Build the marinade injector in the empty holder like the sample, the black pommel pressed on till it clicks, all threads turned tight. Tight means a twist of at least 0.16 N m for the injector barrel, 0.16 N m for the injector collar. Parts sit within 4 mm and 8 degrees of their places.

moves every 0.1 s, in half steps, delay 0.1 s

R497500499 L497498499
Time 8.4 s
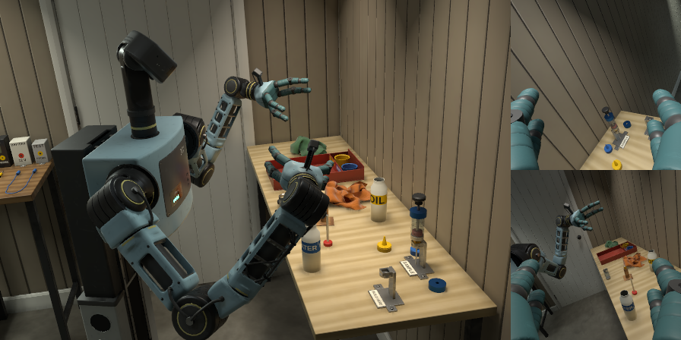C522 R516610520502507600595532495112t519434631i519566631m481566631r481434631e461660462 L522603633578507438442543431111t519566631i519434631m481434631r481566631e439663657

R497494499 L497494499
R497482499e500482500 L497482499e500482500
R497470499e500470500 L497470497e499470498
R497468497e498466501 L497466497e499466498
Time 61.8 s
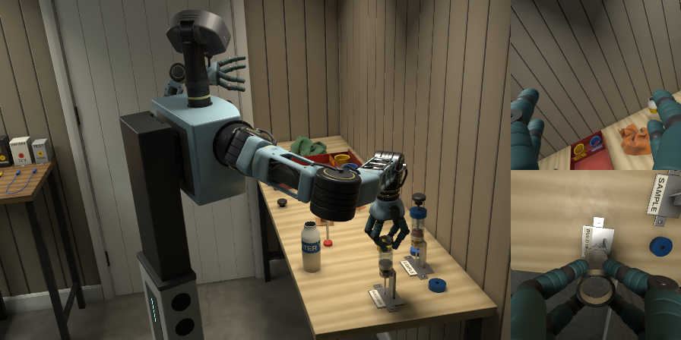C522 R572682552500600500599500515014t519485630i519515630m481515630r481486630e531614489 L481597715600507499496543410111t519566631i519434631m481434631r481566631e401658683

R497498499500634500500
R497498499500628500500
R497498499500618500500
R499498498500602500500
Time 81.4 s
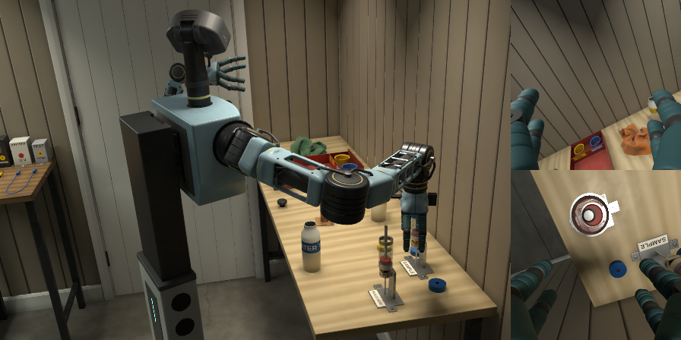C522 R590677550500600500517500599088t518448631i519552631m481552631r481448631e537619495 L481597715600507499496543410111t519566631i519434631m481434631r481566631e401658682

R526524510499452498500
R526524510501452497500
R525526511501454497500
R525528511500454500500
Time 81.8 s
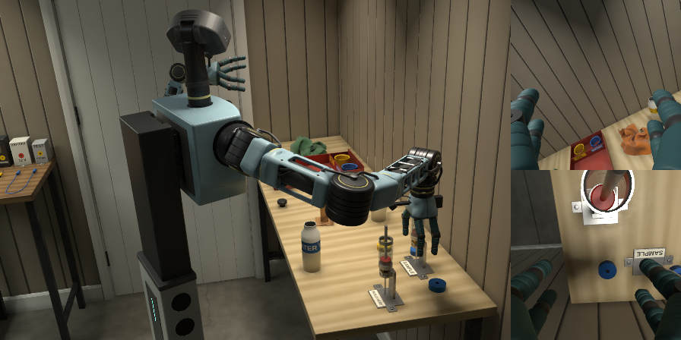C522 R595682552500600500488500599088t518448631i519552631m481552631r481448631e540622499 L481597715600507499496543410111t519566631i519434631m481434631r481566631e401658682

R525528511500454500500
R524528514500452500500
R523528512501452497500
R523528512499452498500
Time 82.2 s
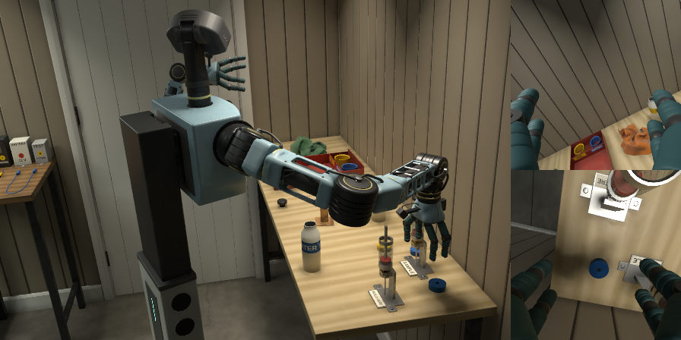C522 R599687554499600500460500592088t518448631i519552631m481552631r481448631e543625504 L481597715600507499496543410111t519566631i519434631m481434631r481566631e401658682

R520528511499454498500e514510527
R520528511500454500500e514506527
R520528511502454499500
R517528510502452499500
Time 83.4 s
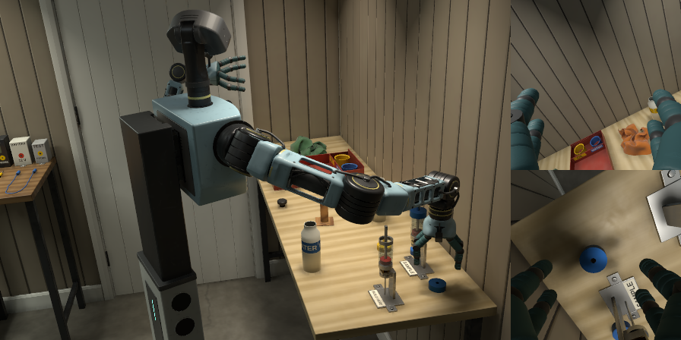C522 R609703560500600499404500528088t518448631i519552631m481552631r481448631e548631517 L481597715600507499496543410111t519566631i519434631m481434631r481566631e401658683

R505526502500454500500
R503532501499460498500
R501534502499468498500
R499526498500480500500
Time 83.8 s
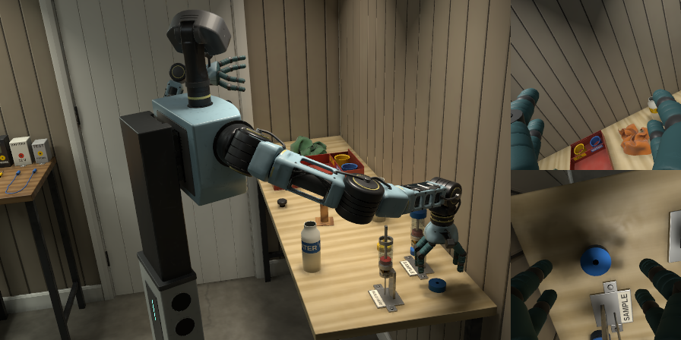C522 R611708561499600500400499500088t518448631i519552631m481552631r481448631e549633520 L481597715600507499496543410111t519566631i519434631m481434631r481566631e401658683

hold
hold
hold
hold
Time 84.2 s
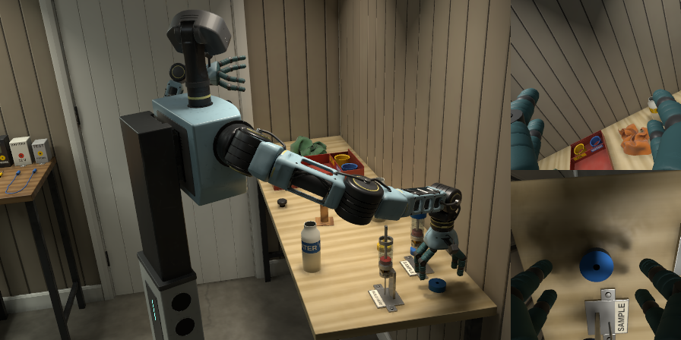C522 R611711561499600500400499492088t518448631i519552631m481552631r481448631e549634522 L481597715600507499496543410111t519566631i519434631m481434631r481566631e401658683

R497518499501500497500t500512500i500487500m500488500r500511500
R497536499
R497550499t500511500i500487500m500488500r500511500
R497550499t500511500i500488500m500489500r500511500
R497540499t500512500i500488500m500488500r500511500
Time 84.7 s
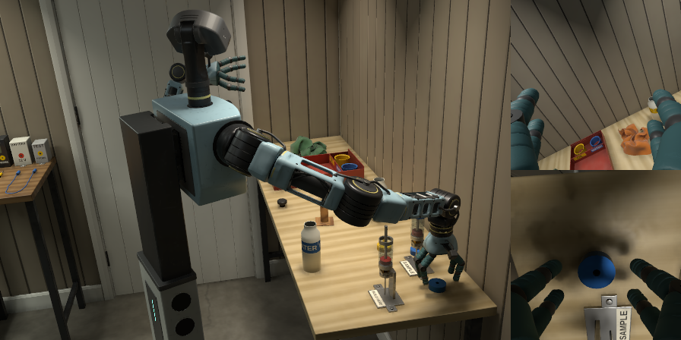C522 R611716560500600500400500492066t518459631i519541631m481542631r481457631e548636523 L481597715600507499496543410111t519566631i519434631m481434631r481566631e401658683

R497526499t500512500i500488500m500488500r500511500
Rt500512500i500488500m500488500r500512500
Rt500512500i500488500m500488500r500512500
Rt500506500i500490500m500489500r500513500
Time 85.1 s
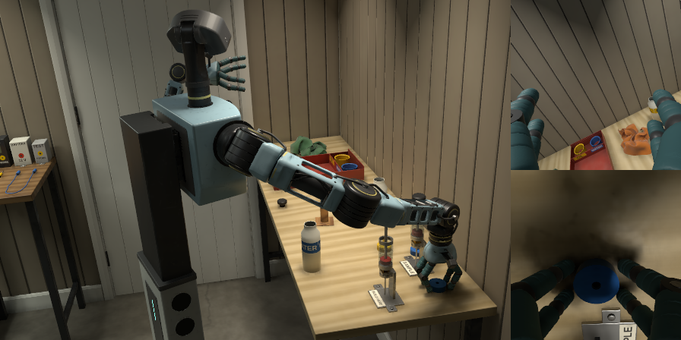C522 R611722560500600500400500492043t518471631i519530631m481531631r481468632e548639526 L481597715600507499496543410111t519566631i519434631m481434631r481566631e401658683

Rt500506500i500495500m500494500r500506500
Rt500503499i500499499m500498499r500502499
Rt500508497i500491497m500490496r500510496
Rt500513495i500482493m500481493r500518493
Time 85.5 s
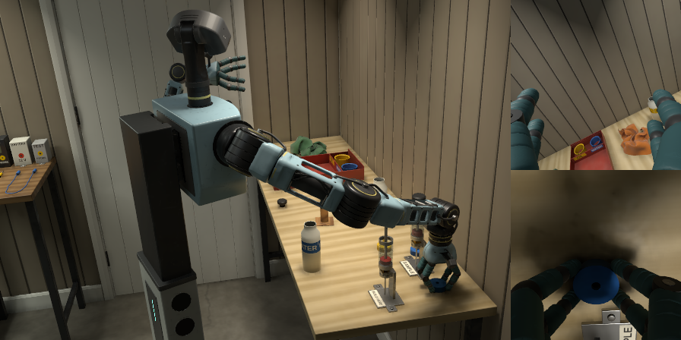C522 R611722560500600500400500492029t518478632i519523632m481524632r481476632e548639526 L481597715600507499496543410111t519566631i519434631m481434631r481566631e401658682

Rt500515494i500476491m500476490r500522491
Rm500476491r500521492
hold
Ri500478492m500477492
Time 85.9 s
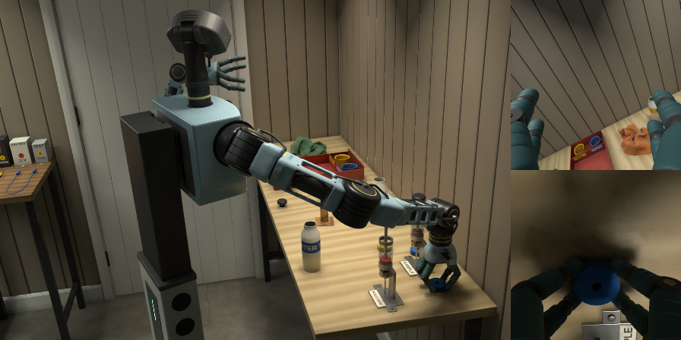C522 R611722560500600500400500492026t519480630i519522631m481523631r481478631e548639526 L481597715600507499496543410111t519566631i519434631m481434631r481566631e401658683

Rt500513496
R499496498
R499472498499498498500
R497440499499494498500
R497406499500488500500
R495386498501482502500e505450456
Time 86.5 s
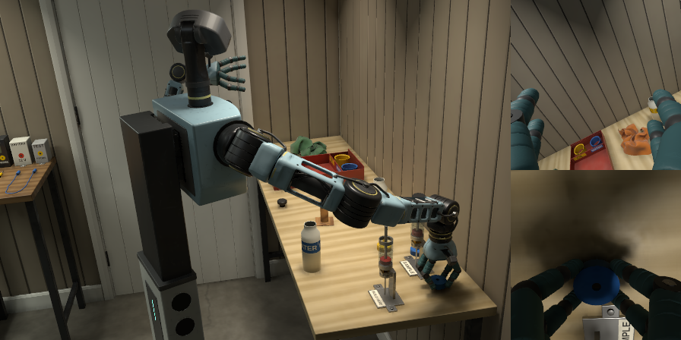C522 R611718560501600500400501490025t519480630i519522631m481522631r481478631e548637524 L481597715600507499496543410111t519566631i519434631m481434631r481566631e401658683

R491374500501480502500
R486370498500478500500
R478370499500478500500
R471370498501478502500
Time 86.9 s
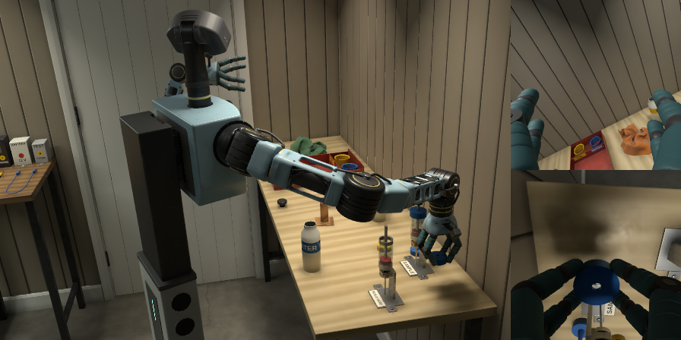C522 R610697560501600500402501479025t519480630i519522631m481522631r481478631e548628515 L481597715600507499496543410111t519566631i519434631m481434631r481566631e401658683

R457376497501478502500
R444380497499478503500
R427392498499478503500
R409406497499478503500
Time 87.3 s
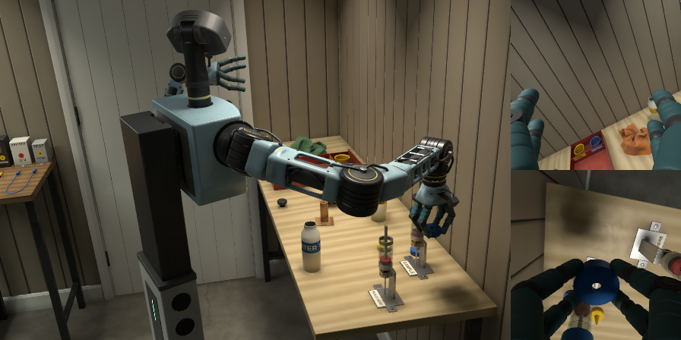C522 R603675560502600500406502466025t519480630i519522631m481522631r481478631e546621508 L481597715600507499496543410111t519566631i519434631m481434631r481566631e401658683

R394428497501478502500
R382446496501478502500
R382464496499478503500
R388480495500480504500
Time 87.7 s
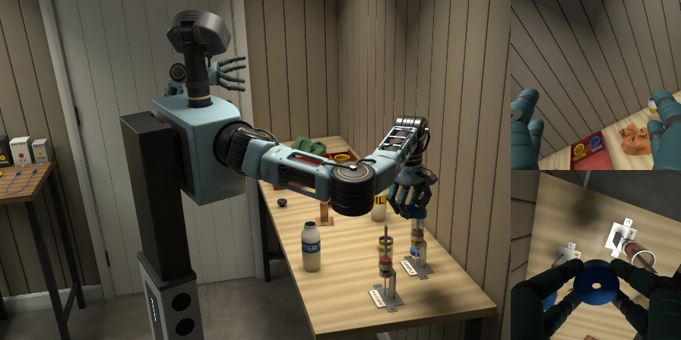C522 R586661560502600500411502454025t519480630i519522631m481522631r481478631e540616498 L481597715600507499496543410111t519566631i519434631m481434631r481566631e401658683

R409502497500484504500
R431522498500486504500
R458524499
R479514498501494502500
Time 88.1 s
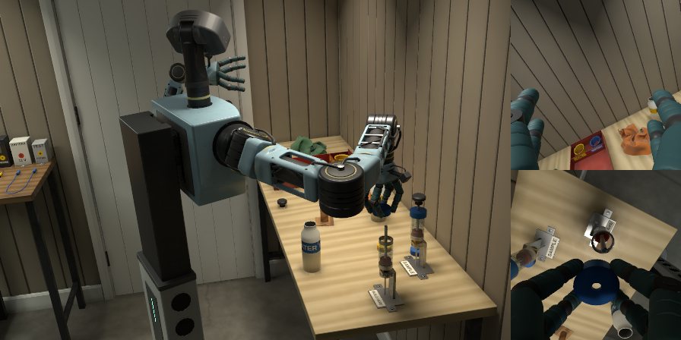C522 R570661559502600500416501445025t519480630i519522631m481522631r481478631e534613491 L481597715600507499496543410111t519566631i519434631m481434631r481566631e401658683

hold
Rt499513496i501478492m501477492r501520493
Ri501478492m501477492r501520493
R499500498i501478492m501477492r501520493
R509500485i501478491m501478491r501521492
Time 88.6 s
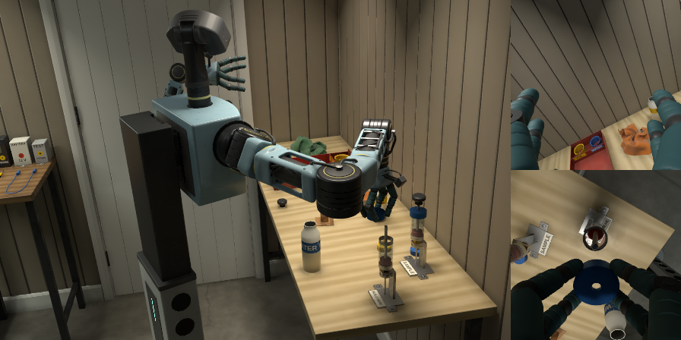C522 R567662559501600500418501443025t519480631i519522631m481522631r481478631e533613490 L481597715600507499496543410111t519566631i519434631m481434631r481566631e401658683

R518502472i501478491m501478491r501521492
R524504465i501479492m501478491r501521493
R523506468i501479492m501478492r501521493
R515512476i501479492m501478492r501521493
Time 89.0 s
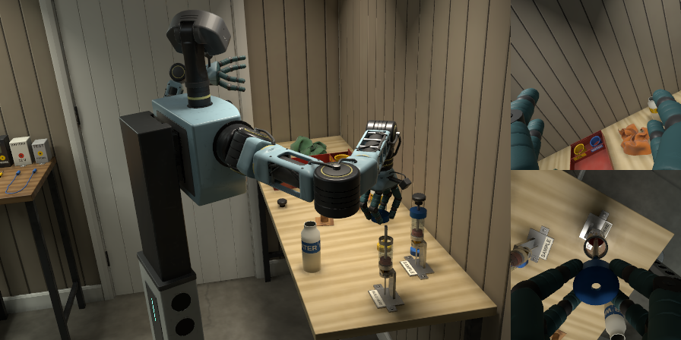C522 R570663556500600500418501443025t519480631i519521631m481522631r481478631e532612489 L481597715600507499496543410111t519566631i519434631m481434631r481566631e401658683

R509516485i501479491m501478491r501521492
R503520492500500500500i501479491m501478491r501521492
R500518496i501479491m501478491r501521492
R499518498i501479492m502478491r502521492
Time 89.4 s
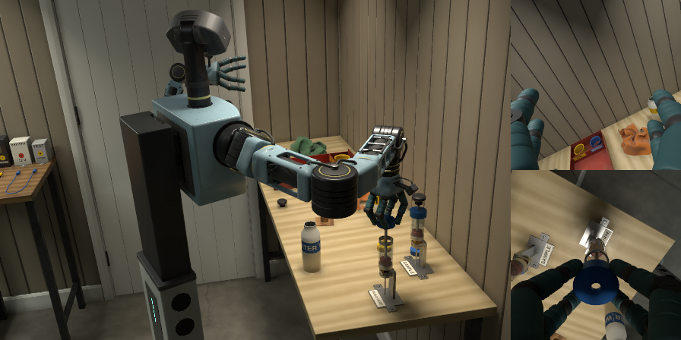C522 R572666553500600500418500443025t519480631i519521630m481522631r481478631e531612488 L481597715600507499496543410111t519566631i519434631m481434631r481566631e401658683

R497516499i502479492m502478491r502521492
R497516499i502479492m502478491r502521492
R497512499i502479492m502478491r502521492
R497508499i502479492m502478491r502521492
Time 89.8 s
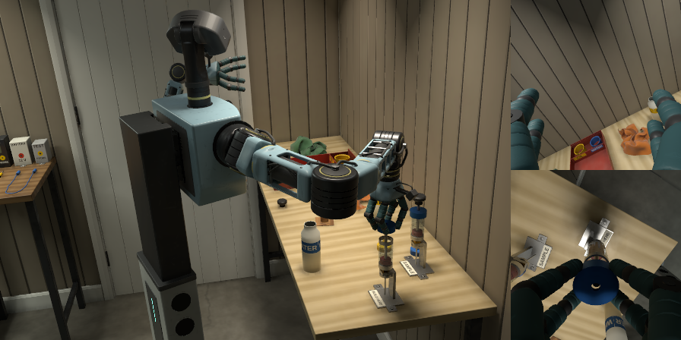C522 R572669552500600500418500443025t519480631i519521630m481522631r481478631e531612488 L481597715600507499496543410111t519566631i519434631m481434631r481566631e401658683

Ri502479492m502478491r502521492
Ri502479492m502478491r502521492
Ri502479492m502478491r502521492
Ri502479492m502478491r502521492
R500500500i502479492m502478491r502521492
R500516500i502479492m502478491r502521492
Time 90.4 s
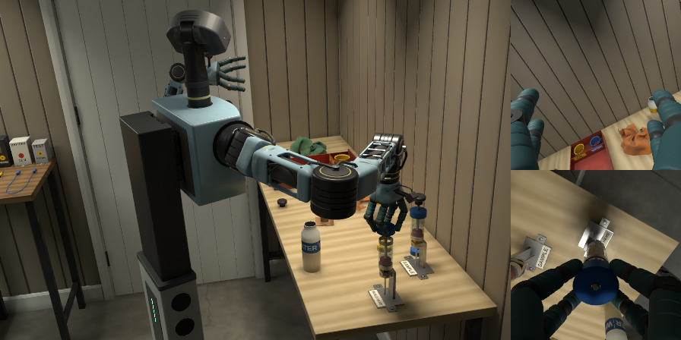C522 R572670552500600500418500443025t519480631i519521630m481522631r481478631e531612488 L481597715600507499496543410111t519566631i519434631m481434631r481566631e401658683

R499534498i502479492m502478491r502521492
R498542496i502479492m502478491r502521492
R499536498i502479492m502478491r502521492
R499520498500500500500i502479492m502478491r502521492
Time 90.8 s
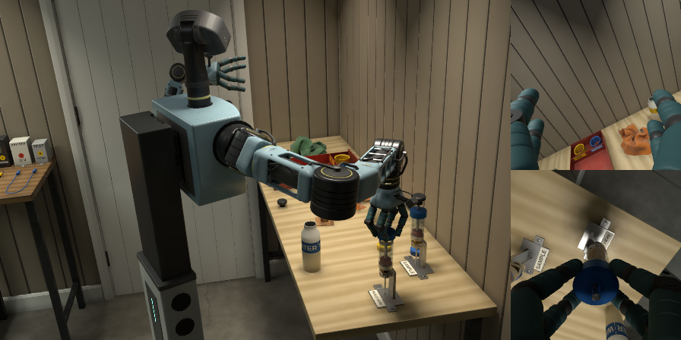C522 R573675552500600500418500443025t519480631i519521630m481522631r481478631e531613488 L481597715600507499496543410111t519566631i519434631m481434631r481566631e401658683

R497508499i502479492m502478491r502521492
Ri502479492m502478491r502521492
Ri502479492m502478491r502521492
Ri502479492m502478491r502521492
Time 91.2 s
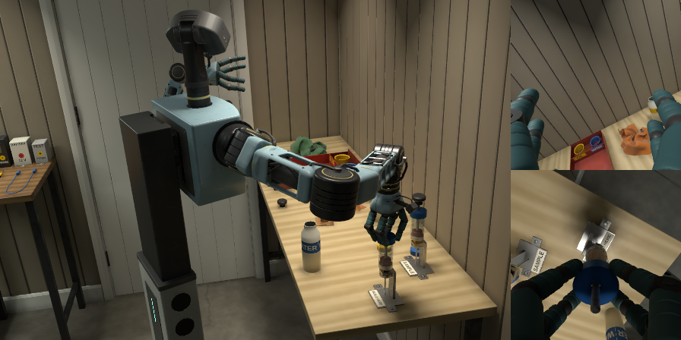C522 R572677552500600500418500443025t519480631i519521630m481522631r481478631e531614488 L481597715600507499496543410111t519566631i519434631m481434631r481566631e401658683

Ri502479492m502478491r502521492
R499502498500502500500i502480493m502479492r502521493
R499502498500508500500t499513496i502480493m502479492r502520493
R499502498500542500500i502480493m502479492r502520493
R499502498500582500500i502480493m502479492r502520493
R499502498500612500500i502480493m502479492r502520493
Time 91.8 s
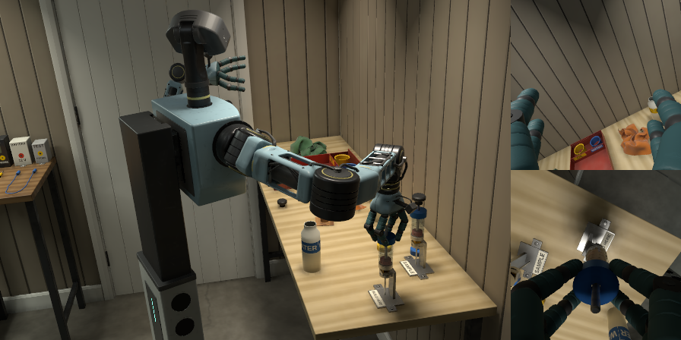C522 R573677552500600500416500446026t519480631i519521630m481522631r481478631e531614488 L481597715600507499496543410111t519566631i519434631m481434631r481566631e401658683

R497502499501626502500i502480493m502479492r502520493
R498502501501630502500i502480493m502479492r502520493
R500502500500632500500i502481493m502479492r502520493
R499502498498632501500i502481493m502479492r502520493
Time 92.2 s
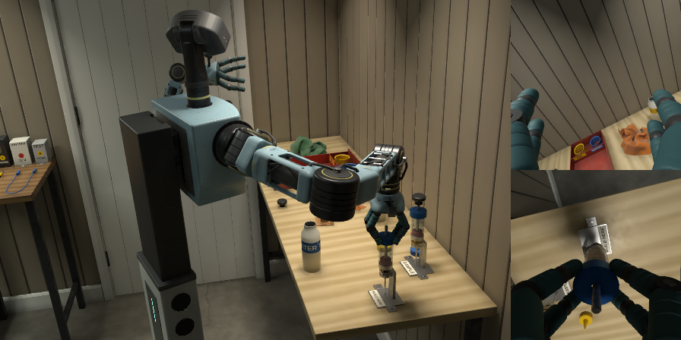C522 R572677552500600500402500517026t519479631i519521630m481522631r481478631e531614488 L481597715600507499496543410111t519566631i519434631m481434631r481566631e401658683

R499502498500632500500i502481493m502479492r502520493
R499502498500632500500i502481493m502479492r502520493e503496501
R499502498500632500500i502481493m502479492r502520493
R499502498500634500500i502481493m502479492r502520493
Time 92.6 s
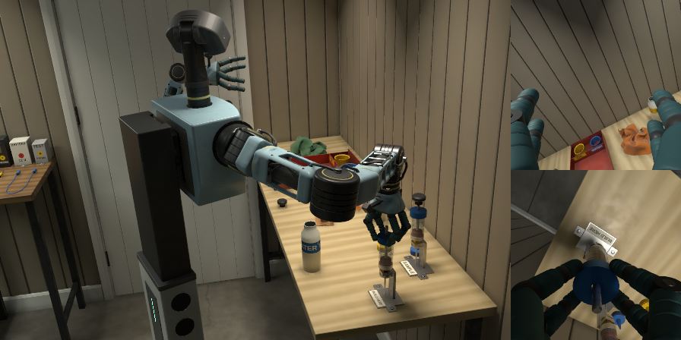C522 R572677552500600500443500582026t519479631i519521630m481522631r481478631e531614489 L481597715600507499496543410111t519566631i519434631m481434631r481566631e401658683

R499504498500632500500i502481493m502479492r502520493
R499504498500632500500i502481493m502479492r502520493
R499502498500632500500i502481493m502479492r502520493
R499502498500632500500i502481493m502479492r502520493
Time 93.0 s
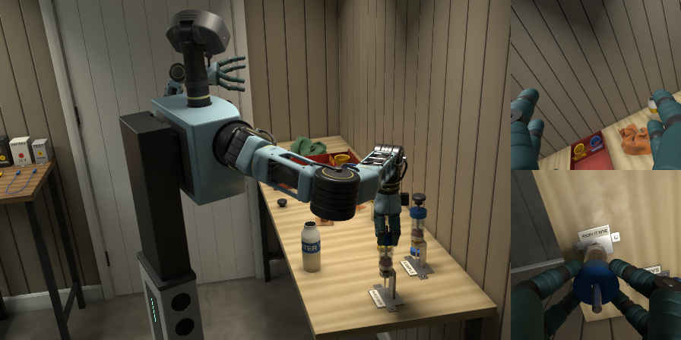C522 R572677552500600500519500598026t519479631i519521630m481522631r481478631e531614489 L481597715600507499496543410111t519566631i519434631m481434631r481566631e401658682

R499502498500632500500i502481493m502479492r502520493
R499502498500632500500i502481493m502479492r502520493
R499502498500632500500i502481493m502479492r502520493
R499502498500632500500i502481493m502479492r503520493
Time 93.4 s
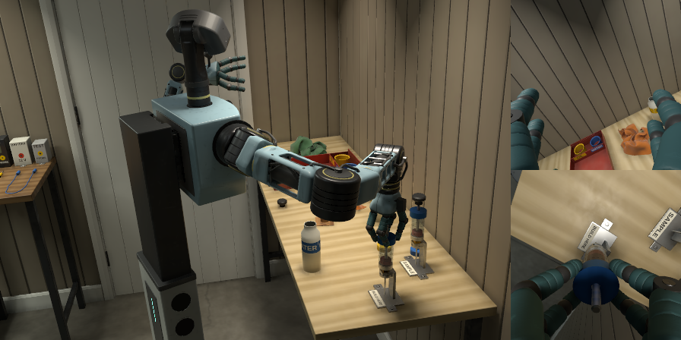C522 R572677552499600500583501555026t519479631i519521630m481522631r481478631e531614489 L481597715600507499496543410111t519566631i519434631m481434631r481566631e401658682

R499502498499632498500i502481493m503479493r503520493
R499502498499632498500i503481493m503479493r503520493
R499502498499632498500i503481493m503479492r503520493
R499502498500632500500i503481493m503479492r503520493
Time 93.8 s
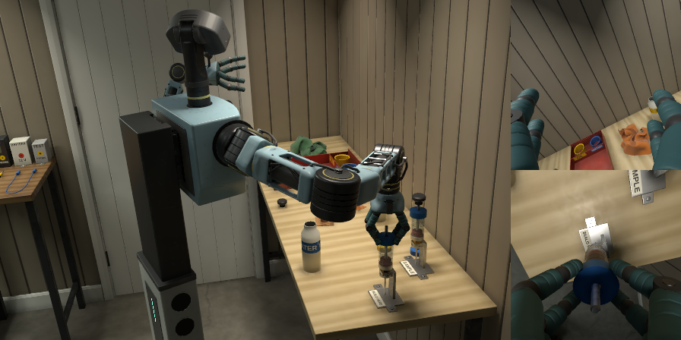C522 R572677552500600500598500479026t519479631i519521630m481522631r481478631e531614489 L481597715600507499496543410111t519566631i519434631m481434631r481566631e401658682

R499502498500632500500i503481493m503479492r503520493
R498502496500632500500i503481493m503479492r503520493e501492497
R498502496499632498500i503481493m503479492r503520493
R499502498499632498500i503481493m503479492r503520493
